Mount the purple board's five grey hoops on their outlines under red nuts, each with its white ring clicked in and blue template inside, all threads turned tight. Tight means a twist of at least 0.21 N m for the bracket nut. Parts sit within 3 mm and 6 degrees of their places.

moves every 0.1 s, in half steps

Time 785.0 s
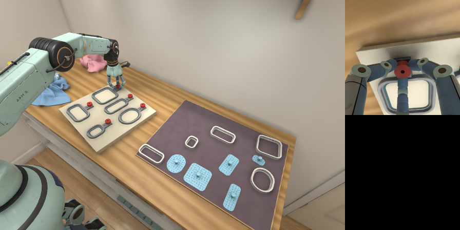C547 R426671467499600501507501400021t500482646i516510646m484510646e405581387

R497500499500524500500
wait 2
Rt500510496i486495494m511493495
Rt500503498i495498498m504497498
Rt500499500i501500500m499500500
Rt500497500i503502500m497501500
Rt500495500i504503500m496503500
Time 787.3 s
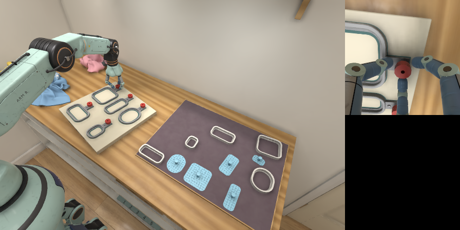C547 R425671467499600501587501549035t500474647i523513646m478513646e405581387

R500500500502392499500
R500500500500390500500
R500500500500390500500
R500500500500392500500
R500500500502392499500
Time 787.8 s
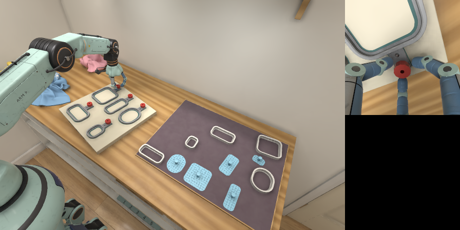C547 R425671467499600500503500600035t500474647i523513646m478513646e405581387

R500500500502390499500
R500500500500390500500
R500500500500390500500
R500500500500390500500
R500500500502390499500
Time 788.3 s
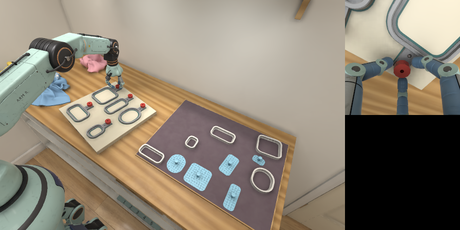C547 R425671467499600500414499552035t500474647i523513646m478513646e405582387

R500502500502392499500
R500500500500392500500
R500500500500392500500
R500500500502392499500
R500500500502390499500t500506500i496498500m503498500
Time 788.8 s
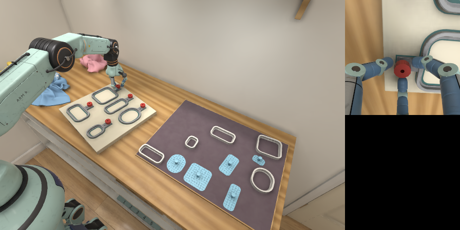C547 R425671467499600501412500453035t500474647i523513646m478513646e405581387

R500500500500390500500
R500500500500400500500i496498500m503498500
R500500500502438499500t500501500i496498500m504498500
R500500500500486500500i496498500m504498500
R500500500500546500500i496498500
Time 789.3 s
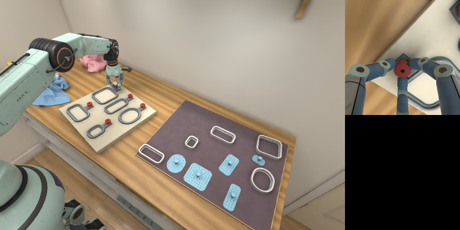C547 R425671467499600500447500415025t500479647i518510647m483510646e404582387

R500500500500594500500i500500499m504498501
R500500500500614500500t500506498i494497497m505497498
R498500501498618501500t500511495i487494493m511493494
R500500500498618501500t500514494i482491491m515490490
R500500500500620500500t500514494
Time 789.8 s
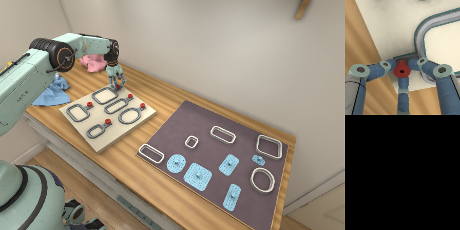C547 R425671467499600500400499506021t500481646i516509646m486511646e405582387

R500500500500618500500t500513494i485491492m513490492
R500498500498618501500
R500498500498616501500
R500500500500616500500
R499498498500618500500
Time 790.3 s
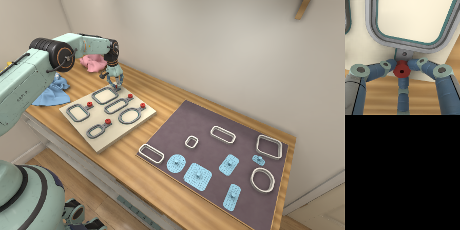C547 R426671467500600501463499593021t500481646i516509646m486511646e404582387

R499498498498618501500
R499500498498616501500m513489492
R499500498500618500500
R499498498500620500500
R497498499498618501500
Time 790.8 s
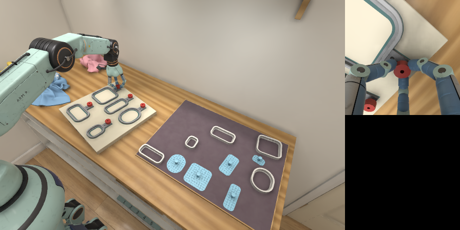C547 R426671467500600500567500574021t500481646i516509646m485511646e404581387

R497500499498618501500
R497500499500618500500
R497498499500616500500i486490492m512488492
R497498499500618500500
R497500499500618500500
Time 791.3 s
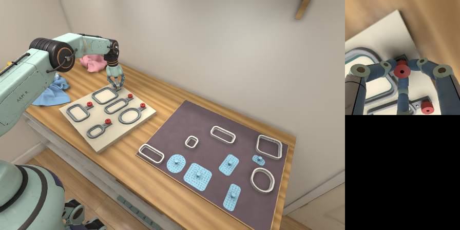C547 R426671467500600501596500471021t500481646i516509646m485510646e405582387

R497500499498616501500
R498500501498618501500
R497500502500618500500
R497498502500618500500
R498500501500610500500
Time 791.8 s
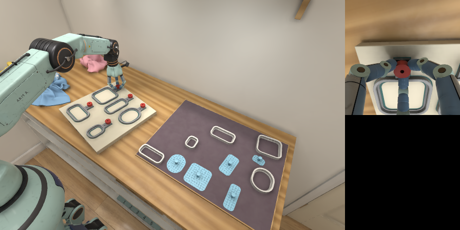C547 R426671467499600500517501401021t500481646i516509646m485510646e405582387

R498500501500568500500
R498498501500524500500
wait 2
Rt500510495i489492494m509491494
Rt500503498i496497498m503497498
Rt500499500i501501500m499501500
Rt500497500i503502500m497502500
R498500501t500495500i504502500m496502500
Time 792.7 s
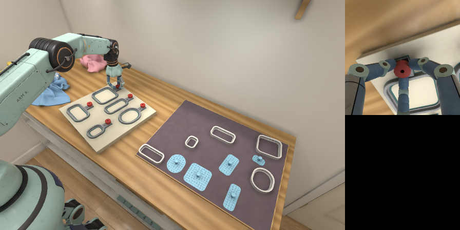C547 R426671467499600501497500400025t500479646i518511646m484512646e405581387

Rt500496500
Rt500498500
Rt500499500m498500500
R500500500500492500500i501501500m498500500
R500500500500450500500m498500500
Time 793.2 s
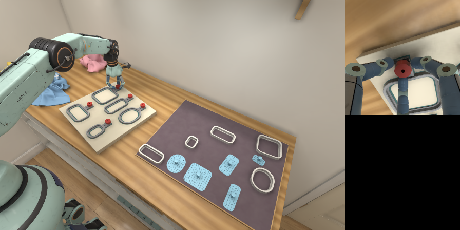C547 R425671467499600501505501400032t500475646i521512646m480513646e404581387

R500500500500406500500m498500500
R500500500500386500500
R500500500502382499500
R500500500503384501500
R500500500500384500500
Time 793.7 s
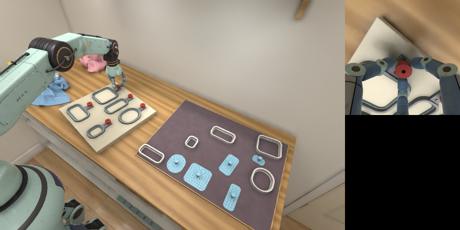C547 R425671467499600501590501456034t500475646i521512646m478513646e404581387

R503500501500382500500
R500500500500382500500
R500500500500382500500
R500500500503382501500
R500500500501382502500
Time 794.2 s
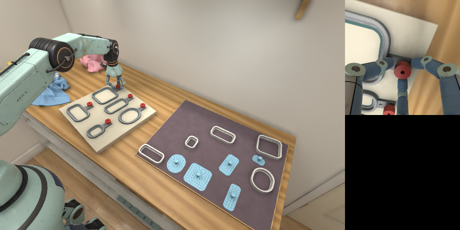C547 R425671467499600501578500563034t500475646i521512646m478513646e405581387

R500500500500384500500
R500502500502382499500
R500500500502382499500
R500498500500382500500
R500500500500384500500
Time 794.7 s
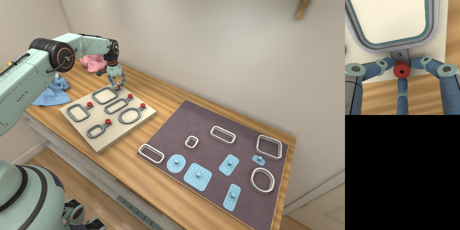C547 R425671467499600500477499597034t500475646i521512646m478513646e405582387

R500502500502384499500
R500500500502382499500
R499498498500382500500
R500500500500382500500
R500500500502384499500
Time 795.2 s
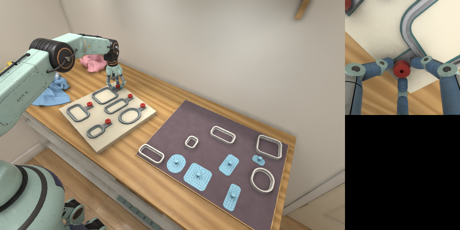C547 R425671467499600500403499522034t500475646i521512646m478513646e405582387

R500500500502382499500
R500500500502382499500
R500500500500382500500t500504500i497498500m504498500
R500500500500382500500
R500500500502390499500t500504500i497498500m504498500
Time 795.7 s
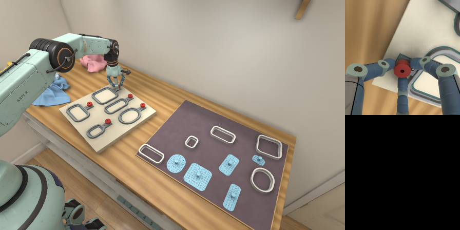C547 R425671467499600500437500422028t500478646i519511646m481511646e405582387

R500500500502432499500t500504500i496498500m504497500
R500500500500484500500t500504500
R500500500500546500500t500499500i496498500m504497500
R500500500500594500500t500501499i499499499m501499499
R500500500498614501500t500506497i492496496m507496496
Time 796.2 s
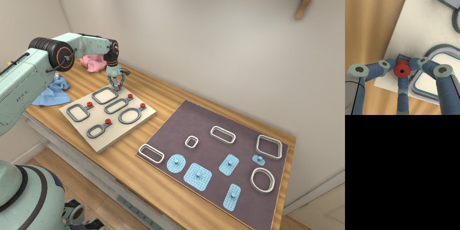C547 R425671467499600501418500442024t500479646i518510647m484511647e404581387

R500500500498618501500t500512495i487493493m512491493
R500502500498620501500t500514494i484492492m515489491
R500500500500620500500
R500500500500618500500
R500500500498618501500i486492493
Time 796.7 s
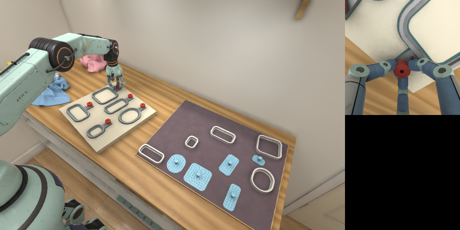C547 R425671467499600501413499549021t500481646i515509646m485510646e404581387

R500500500498616501500i487492493
R499500498498618501500
R499500498498618501500
R499500498498616501500
R499500498500618500500m514488492
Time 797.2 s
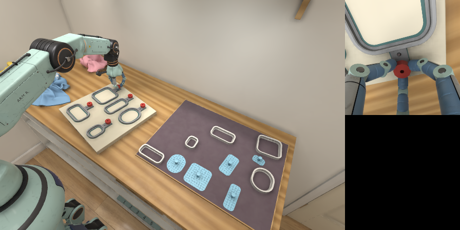C547 R426671467499600501506499600021t500481646i515510646m485510646e405582387

R499500498500618500500
R497500499498618501500
R497500499498618501500
R497500499498616501500
R497500499500618500500
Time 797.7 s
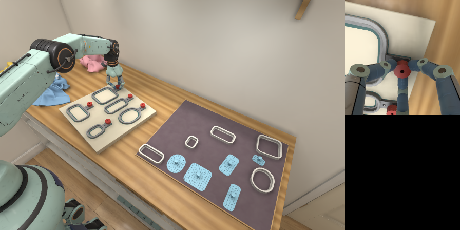C547 R426671467499600500593501538021t500481646i515510646m484510646e405582387

R497500499500618500500
R497500499500618500500
R498500501500618500500i488490493m515488491
R497500502500618500500
R497500502500616500500
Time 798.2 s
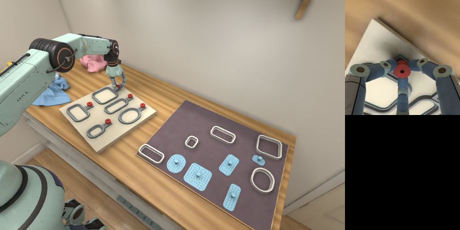C547 R426671467500600500574500433021t500481646i515510646m484510646e405582387

R498500501500618500500
R498500501501618502500
R498500501501610502500
R499500503500568500500
hold
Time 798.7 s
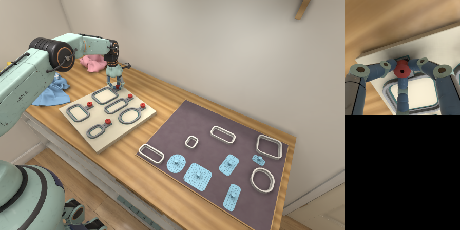C547 R425671467499600501497501400021t500481646i516509646m485510646e405581387

Rm514487491
R499500503500500500500
hold
hold
R500500500500500500500
hold
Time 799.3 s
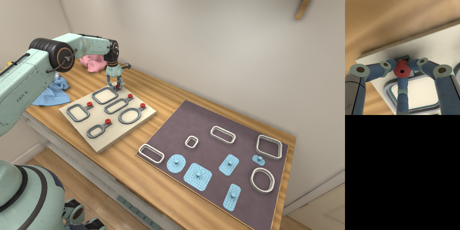C547 R425671467499600500496500400021t500481646i516509646m485509646e405581387

hold
hold
Rt500511495i489492494m512489492
Rt500505498i495497498m505495497
Rt500499500i501500500m499500500
Rt500497500i502501500m498501500
Rt500496500i504502500m496502500
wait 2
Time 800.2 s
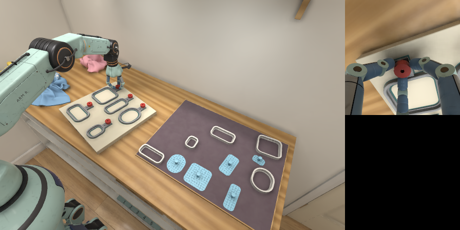C547 R425671467499600500496500400029t500476646i519511646m481511646e405581387

Rt500499500i502501500m498501500
R500500500500496500500t500499500m498501500
R500500500500458500500i502501500
R500500500500414500500
R500500500500390500500
